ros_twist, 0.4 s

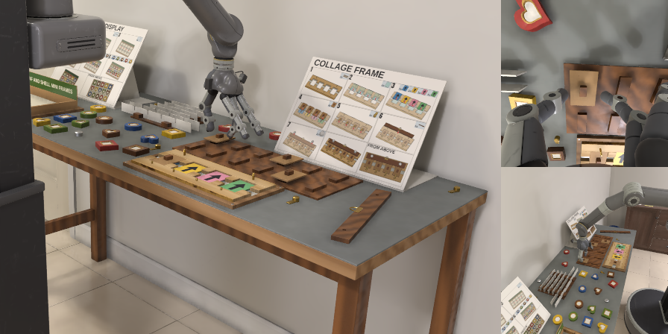R 729 8 50, 0 0 -100, -19 -98 0, 58, tips 0 -42 176, 30 125 157, 0 40 178, -30 125 157. Base. Camera -802 -980 539, 82 47 -32, 51 -86 6

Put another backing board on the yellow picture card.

twist: {linear: {x: 0.002, y: 0.003, z: -0.046}, angular: {x: 0.00, y: 0.00, z: 0.02}}
gripper: {position: 0.059}
thumb: {thumb_x: 0.000, thumb_y: 0.000, thumb_z: 0.000}
index: {index_x: 0.000, index_y: 0.000, index_z: 0.000}
middle: {middle_x: 0.000, middle_y: 0.000, middle_z: 0.000}
ring: {ring_x: 0.000, ring_y: 0.000, ring_z: 0.000}
cmd_vel: {linear: {x: 0.000, y: 0.000}, angular: {z: 0.000}}
